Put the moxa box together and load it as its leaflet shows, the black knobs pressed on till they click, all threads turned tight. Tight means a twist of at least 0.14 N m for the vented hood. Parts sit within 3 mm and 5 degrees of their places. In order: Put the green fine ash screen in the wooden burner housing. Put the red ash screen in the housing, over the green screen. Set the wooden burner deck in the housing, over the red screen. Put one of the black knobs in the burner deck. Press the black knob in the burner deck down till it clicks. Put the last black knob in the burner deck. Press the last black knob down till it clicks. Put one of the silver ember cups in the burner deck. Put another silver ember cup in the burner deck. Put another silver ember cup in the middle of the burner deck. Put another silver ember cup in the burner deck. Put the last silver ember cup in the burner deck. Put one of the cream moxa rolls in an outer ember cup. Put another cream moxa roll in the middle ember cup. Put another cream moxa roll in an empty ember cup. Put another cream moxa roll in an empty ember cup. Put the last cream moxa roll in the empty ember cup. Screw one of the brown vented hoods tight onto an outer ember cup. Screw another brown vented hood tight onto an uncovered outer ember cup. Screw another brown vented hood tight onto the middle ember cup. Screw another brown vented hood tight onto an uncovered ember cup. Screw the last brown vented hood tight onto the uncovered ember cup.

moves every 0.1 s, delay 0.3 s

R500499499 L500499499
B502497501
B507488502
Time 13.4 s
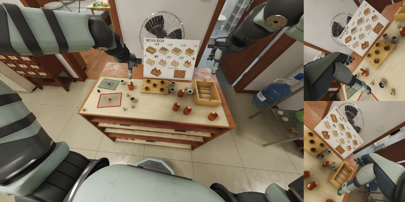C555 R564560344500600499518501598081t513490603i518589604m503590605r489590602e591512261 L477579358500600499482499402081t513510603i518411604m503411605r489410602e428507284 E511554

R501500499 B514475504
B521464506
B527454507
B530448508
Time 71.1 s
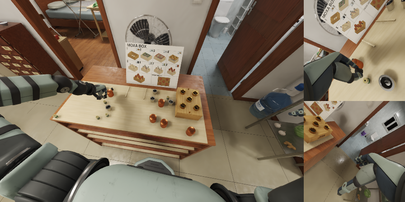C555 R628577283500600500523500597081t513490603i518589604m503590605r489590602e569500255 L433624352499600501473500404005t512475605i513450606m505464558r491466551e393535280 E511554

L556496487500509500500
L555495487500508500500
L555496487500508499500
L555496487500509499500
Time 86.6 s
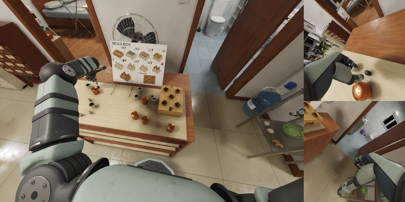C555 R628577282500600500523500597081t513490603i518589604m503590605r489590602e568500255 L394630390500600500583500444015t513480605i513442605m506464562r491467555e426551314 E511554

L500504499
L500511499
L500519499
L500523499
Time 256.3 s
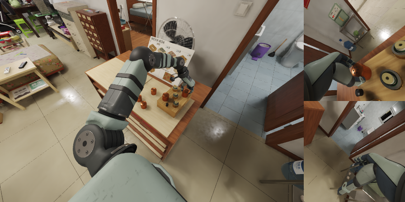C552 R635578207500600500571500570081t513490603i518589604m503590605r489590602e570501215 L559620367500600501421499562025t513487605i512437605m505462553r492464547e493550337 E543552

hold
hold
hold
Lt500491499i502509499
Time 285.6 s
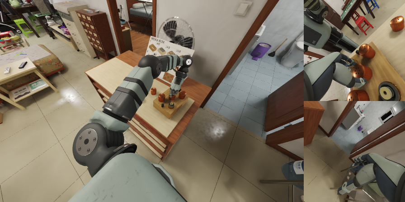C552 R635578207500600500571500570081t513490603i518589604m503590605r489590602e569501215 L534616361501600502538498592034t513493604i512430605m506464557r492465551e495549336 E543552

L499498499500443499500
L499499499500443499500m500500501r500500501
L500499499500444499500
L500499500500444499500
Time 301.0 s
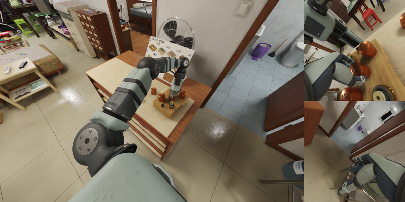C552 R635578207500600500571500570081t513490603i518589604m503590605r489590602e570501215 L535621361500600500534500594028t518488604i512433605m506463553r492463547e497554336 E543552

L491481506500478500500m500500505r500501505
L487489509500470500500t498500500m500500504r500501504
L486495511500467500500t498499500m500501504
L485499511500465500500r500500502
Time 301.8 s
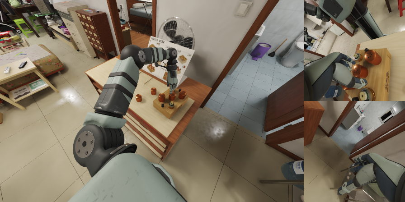C552 R635578207500600500571500570081t513490603i518589604m503590605r489590602e570501215 L528612367500600500470500595036t513494604i512427605m506464562r492466555e480543338 E543552

L487499510500465500500
L487501511500465500500
L486503511500465500500
L486506511500465500500
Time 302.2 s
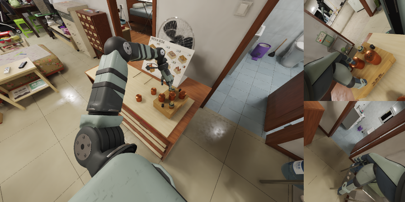C552 R635578207500600500571500570081t513490603i518589604m503590605r489590602e570501215 L522611372500600500427500569036t513494604i512427605m506464562r492466555e469536337 E543552

L486510510501466500500
L487513510501466500500
L487514510501466499500e482497496
L487514511500465499500e483499497
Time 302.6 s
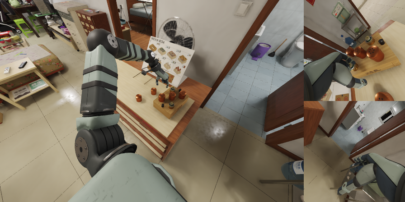C552 R635578207500600500571500570081t513490603i518589604m503590605r489590602e570501215 L517614377500600500403500524036t513494604i512427605m506464562r492466555e460530334 E543552

L486514511500465500500e488499498
L486514511500465500500e493499498
L487513510501466500500e497500499
L488513510501466500500e501501501
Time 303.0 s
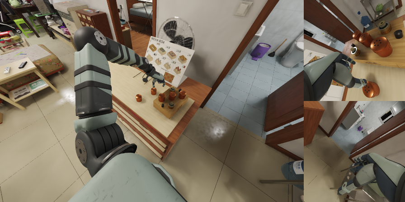C552 R635578207500600500571500570081t513490603i518589604m503590605r489590602e570501215 L512621382500600499403500474036t513494604i512427605m506464562r492466555e453529333 E543552

L488513510501466500500e505502502
L489512508500472500500
L492510506500480500500
L496504503500489500500
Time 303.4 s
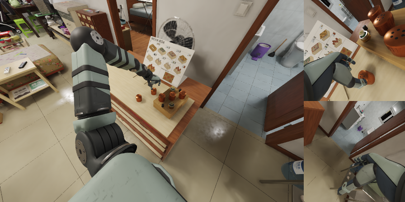C552 R635578207500600500571500570081t513490603i518589604m503590605r489590602e570501215 L506627387500600500427500431036t513494604i512427605m506464562r492466555e453529333 E543552

hold
hold
L500499499
L500500499
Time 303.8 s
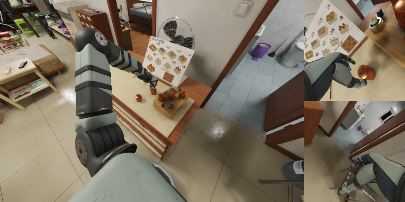C552 R635578207500600500571500570081t513490603i518589604m503590605r489590602e570501215 L504629388500600500442500418036t513494604i512427605m506464562r492466555e454530333 E543552

L500506500
L501513500
L501517500
L500516500
L500510499
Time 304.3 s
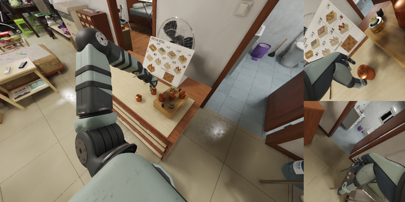C552 R635578207500600500571500570081t513490603i518589604m503590605r489590602e570501215 L504631388500600500442500419036t513494604i512427605m506464562r492466555e455532335 E543552

L499504499
hold
hold
hold
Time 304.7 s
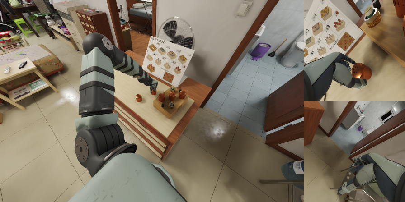C552 R635578207500600500571500570081t513490603i518589604m503590605r489590602e570501215 L505637388500600499442500419036t513494604i512427605m506464562r492466555e457535336 E543552

L500499499
hold
L501498498
hold
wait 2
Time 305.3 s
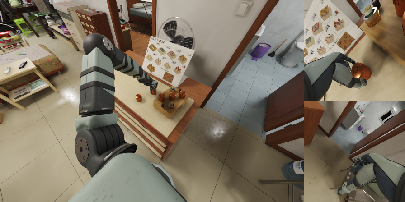C552 R635578207500600500571500570081t513490603i518589604m503590605r489590602e570501215 L505637388500600500442500419036t513494604i512427605m506464562r492466555e457535336 E543552

Lt500498500i500503500
L499499499t500495500i500505500
Li500505500
L499499499t500496500i500505500
Lt500496500i500505500
Lt500496500i500505500
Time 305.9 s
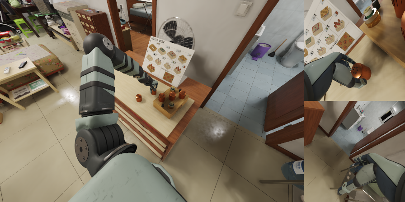C552 R635578207500600500571500570081t513490603i518589604m503590605r489590602e570501215 L505637388500600500442500419031t513491604i512431605m506464562r492466555e457535336 E543552

Lt500501500i501500500
Lt500497500i501504500
L500495499t500495499i501506499m500500498r500500497
L501485498500499500500t500494499m500500497
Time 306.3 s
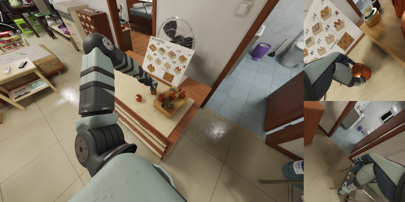C552 R635578207500600500571500570081t513490603i518589604m503590605r489590602e570501215 L505637388500600500442500419026t513488605i512435605m506464562r492466555e457535336 E543552

L506473497501495500500t500493499i500506499
L517464493500487500500m500500497r500500498
L527459490500480500500r500500498
L531458489500477500500t501494500m500500498
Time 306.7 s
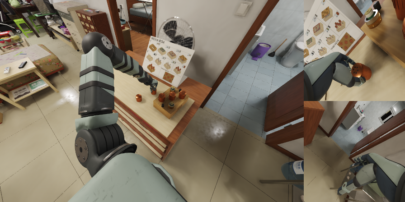C552 R635577207500600500571500570081t513490603i518589604m503590605r489590602e570501215 L505633388500600500443500418026t513488604i513436605m506464560r492466553e457531334 E543552

L533460489500476500500
L535463488500474500500m500499498r500499499
L536469488500472500500
L538480488500471500500
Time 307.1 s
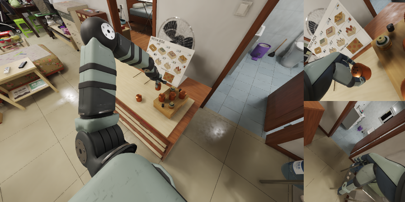C552 R635578207500600500571500570081t513490603i518589604m503590605r489590602e570501215 L516617385500600500468500405025t513488604i512436605m506464557r492466551e470520327 E543552

L536490488500472500500
L529497490500478500500
L518498493500486500500
L506499497500493500500
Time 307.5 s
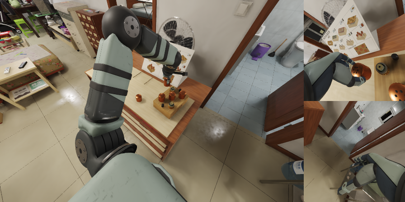C552 R635578207500600500571500570081t513490603i518589604m503590605r489590602e570501215 L531606381500600500507500400026t513488605i512436605m506463555r492465550e492519319 E543552

L499499499
hold
hold
hold
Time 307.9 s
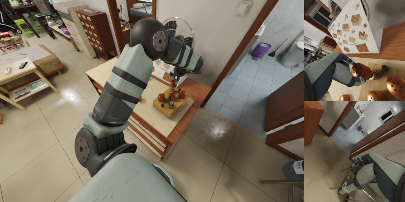C552 R635578207500600500571500570081t513490603i518589604m503590605r489590602e569501215 L538606378499600500526500403026t513488605i512436605m506463555r492465550e499521317 E543552

hold
L498500500
hold
hold
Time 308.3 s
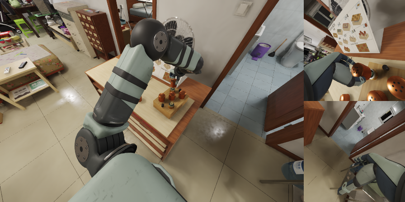C552 R635578207500600500571500570081t513490603i518589604m503590605r489590602e570501215 L538606378499600500525500403026t513488605i512436605m506463555r492465550e499521317 E543552

hold
L499506501
L499513501
L499517501499500500500
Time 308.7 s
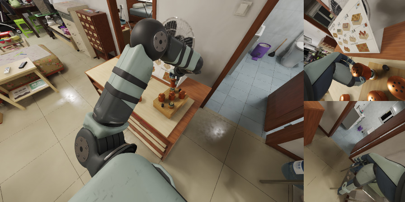C552 R635578207500600500571500570081t513490603i518589604m503590605r489590602e570501215 L537606378499600500525500403026t513488605i512436605m506463555r492465550e499521317 E543552

L499517501
L498515501
L498515499
L499513499
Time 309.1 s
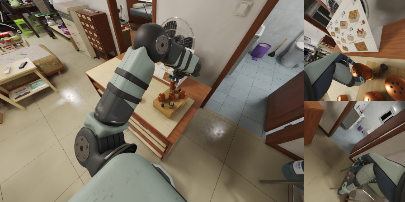C552 R635578207500600500571500570081t513490603i518589604m503590605r489590602e570501215 L538612379499600499525499403026t513488605i512436605m506463555r492465550e500525319 E543552

L499512499
L499507500
hold
hold
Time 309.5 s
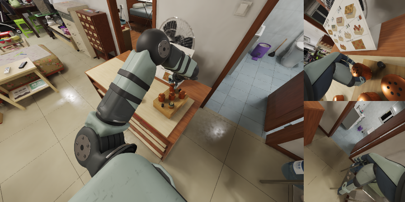C552 R635578207500600500571500570081t513490603i518589604m503590605r489590602e570501215 L537618379499600499525499403026t513488605i512436605m506463555r492465550e502528321 E543552

L499500500500521500500
L500501500500542500500t499494499i501505500
L499500500500552500500e454488516
L499500500500552500500
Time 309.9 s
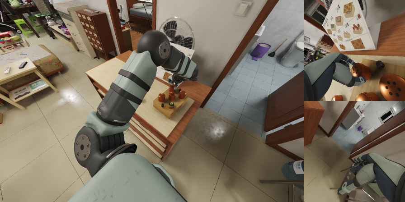C552 R635578207500600500571500570081t513490603i518589604m503590605r489590602e569501215 L537619379499600499515499401026t513488605i512436605m506463555r492465550e499527322 E543552

L499501500500552500500
L500501500500552500500
L500500500500552500500
L499500499500552500500
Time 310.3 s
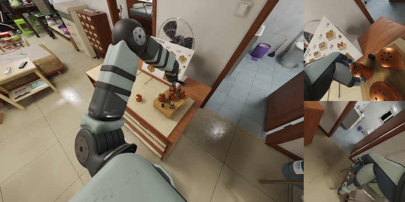C552 R635578207500600500571500570081t513490603i518589604m503590605r489590602e570501215 L538619379498600500444499417026t513488604i513436605m506463555r492465550e481523328 E543552

L499501499500553500500
L499501499499553500500
L499500499499553500500
L499500498500552501500
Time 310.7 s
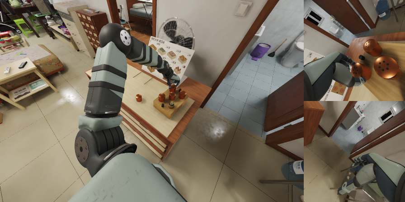C552 R635578207500600500571500570081t513490603i518589604m503590605r489590602e570501215 L539619379499600501403499477026t513488604i513436605m506463555r492465550e473529333 E543552

L500501498500552501500
L500501498500553501500
L498501498500550501500e528558508
L497501499501546501500e536552496
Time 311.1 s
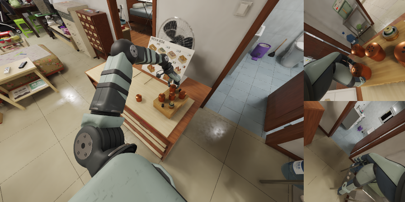C552 R635578207500600500571500570081t513490603i518589604m503590605r489590602e570501215 L539619378500600501413499550026t513488604i513436605m506463555r492465550e479544340 E543552

L498500497500532501500
L499500496499514501500
L498500497499504501500
hold
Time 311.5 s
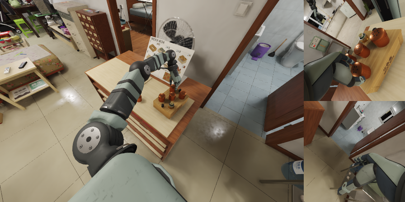C552 R635578207500600500571500570081t513490603i518589604m503590605r489590602e570501215 L538620379501600502459498591025t513487604i513435605m506463555r492465550e490564340 E543552

hold
Lt500495500
Lt500498500i500502500
L499499498t501500500i500499500
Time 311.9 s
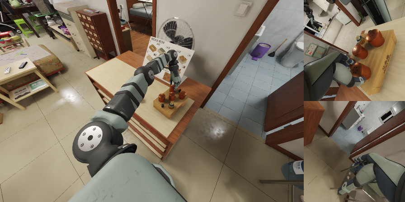C552 R635578207500600500571500570081t513490603i518589604m503590605r489590602e570501215 L538620378500600501462499593026t512488604i513435605m506463555r492465550e492566340 E543552

Lt500501500
Li500499500
L499497498500498500500t500501500i500499500
L499492498500492500500t500502500i500498500
L498488498500482500500t500505500i500494500m500500501r500500501
L498490498501468499500t500505500m500501504r500501503
L499494498500455499500t500503500m500500505r500501504
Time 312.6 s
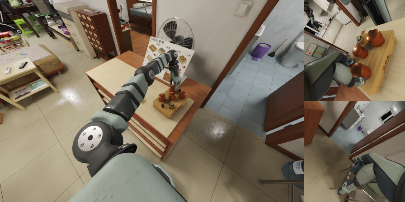C552 R635578207500600500571500570081t513490603i518589604m503590605r489590602e570501215 L538619378500600501460499592029t512489604i513433605m506463555r492465550e490564340 E543552

L499497498499447499500m500500505r500501504
L499499499500445499500e474453487
L499500499500445499500
L499500499500445500500
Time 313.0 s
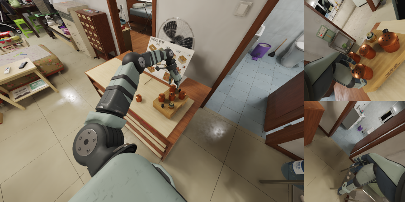C552 R635578207500600500571500570081t513490603i518589604m503590605r489590602e570501215 L538616378499600501421499561035t512494604i513428605m506463560r492466553e478543339 E543552

L499499500500445500500
L500499500501444500500
L500499499501445500500
L500499499501445500500
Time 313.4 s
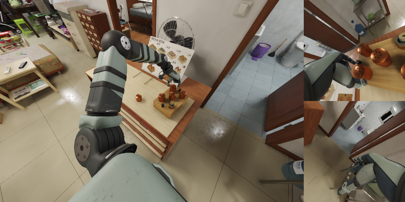C552 R635578207500600500571500570081t513490603i518589604m503590605r489590602e570501215 L538616378498600500401498485036t512494604i513428605m506463562r492466555e471528333 E543552

L500499499500445500500
L501499499500445500500
L501499499500445500500
L501499499501445500500
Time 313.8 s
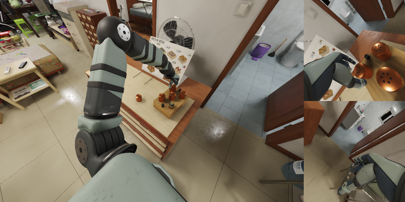C552 R635578207500600500571500570081t513490603i518589604m503590605r489590602e570501215 L537616378498600499442498419036t512494604i513428605m506463562r492466555e481521326 E543552

L500500499500444500500
L500501499500444500500
L500502499500447500500
L499502498500452500500e546548486
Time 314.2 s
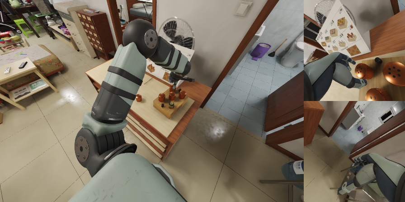C552 R635578207500600500571500570081t513490603i518589604m503590605r489590602e570501215 L537615379499600499517499401036t512494604i513428605m506463562r492466555e501526320 E543552

L500501497500463499500
L502499497500482499500
hold
hold
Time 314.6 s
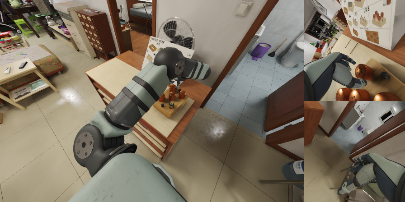C552 R635578207500600500571500570081t513490603i518589604m503590605r489590602e570501215 L537616378500600499579499438036t512494604i513428605m506463562r492466555e518543316 E543552

L497500500500500500500
L498500500
hold
hold
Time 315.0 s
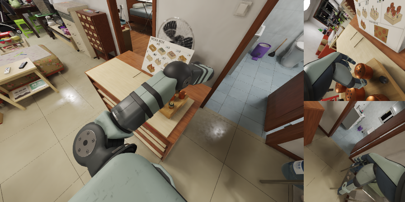C552 R635578207500600500571500570081t513490603i518589604m503590605r489590602e570501215 L538616378501600499584499446036t512494604i513428605m506463562r492466555e520546315 E543552

hold
L497499499
hold
L497500499
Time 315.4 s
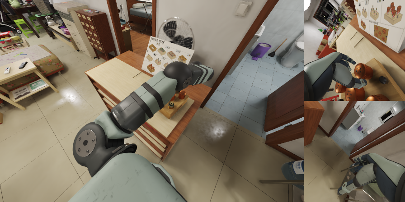C552 R635578207500600500571500570081t513490603i518589604m503590605r489590602e570501215 L538616378501600499584499446036t512494604i513428605m506463562r492466555e520546315 E543552

hold
hold
L498503500501500500500t500498500i500501500
L498508501501500501500t500495500i500504500
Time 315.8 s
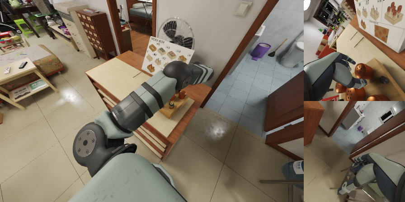C552 R635578207500600500571500570081t513490603i518589604m503590605r489590602e570501215 L537616378501600499584499446036t512494604i513428605m506463562r492466555e520546315 E543552

L498509500t500495500
L499507500t500495500i500505500
Lt500496500i500505500
Lt500496500i500505500
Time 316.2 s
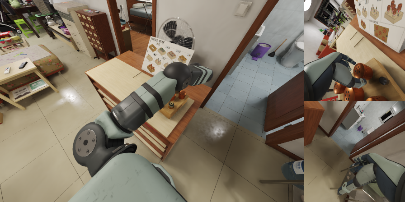C552 R635578207500600500571500570081t513490603i518589604m503590605r489590602e570501215 L537618378499600500584500446031t512490604i513431605m506463562r492466555e520548315 E543552

Lt500501500i500502500
Lt500497500i500504500
Lt501492499i501508499m500500498r500500498
L498500500500503500500t501488498i501511498m500500497
L497500500500518500500r500500497e485473503
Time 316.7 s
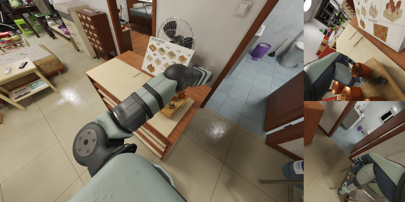C552 R635578207500600500571500570081t513490603i518589604m503590605r489590602e570501215 L537619379500600500584500446027t512488605i512435606m506463562r492466555e520548316 E543552

L497499501500535500500t501487498i502512498m500500497
L498499500500547499500r500500498
L499499500500554499500i501511498m500500497r500500498
L499499500500557500500r500500498
L499499500501558500500
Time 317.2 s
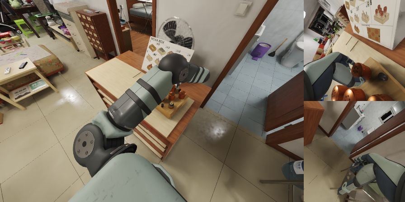C552 R635578207500600500571500570081t513490603i518589604m503590605r489590602e569501215 L537619379499600499562500421025t513487604i513436605m506463558r492466552e510533318 E543552

L500500500500557500500t500487498m500500498r500500498
L499500499500557500500
L499500500500558499500
L499500500500558499500t499490499m500499498r500499499
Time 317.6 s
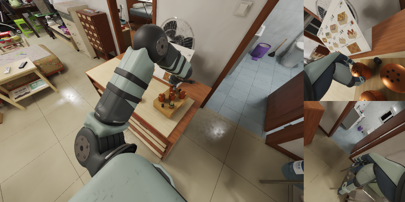C552 R635578207500600500571500570081t513490603i518589604m503590605r489590602e570501215 L538619379499600500475499403025t513487604i512436605m506463555r492466549e492522322 E543552

L499500500500558500500t499489498i502513498
L499500499500559500500
L499500499500558500500r500499499
L500500499500558500500t500491499i502512499
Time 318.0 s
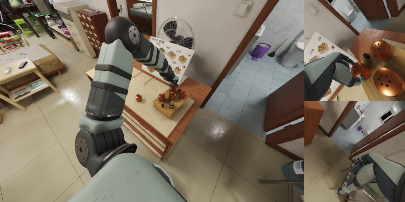C552 R635578207500600500571500570081t513490603i518589604m503590605r489590602e570501215 L538619379500600500417500444025t513486604i512435605m506462553r492466548e477525330 E543552

L500499498500558500500t501489499i502513498
L500500498501559500500r499499500e515560519
L498500498501553501500t500487498e518557513
L497500499500543501500t500487498i501511498e523550506
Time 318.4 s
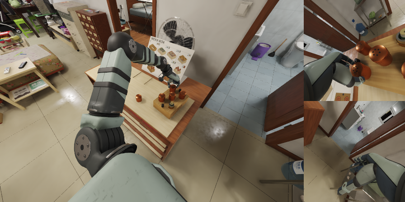C552 R635578207500600500571500570081t513490603i518589604m503590605r489590602e570501215 L538619379500600500403500524025t512487604i513436605m506462552r492465547e478541338 E543552

L497500498499535501500e530543498
L498500497499531500500e535538491
L499500497499519500500
L499499497
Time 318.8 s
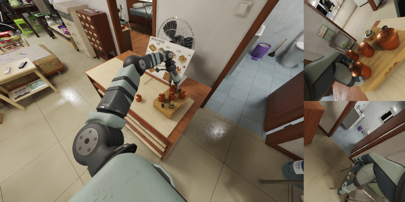C552 R635578207500600500571500570081t513490603i518589604m503590605r489590602e570501215 L538619379500600501442499582025t512486604i512435605m506462552r491464547e487561341 E543552

hold
hold
Lt501493499i501508499
Lt500498500i500502500
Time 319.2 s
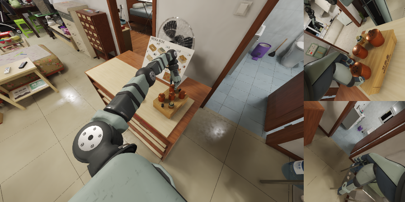C552 R635578207500600500571500570081t513490603i518589604m503590605r489590602e569501215 L538619379500600499462501593025t512486604i512435605m506462552r491464547e493567339 E543552

Lt500501500i500499500
L498498498
Li500499500
L499497498501499500500t500501500i500499500
L499492498501492500500t500503500i500497500
L498487498500483500500t501507500i501494500m500501503r500501503
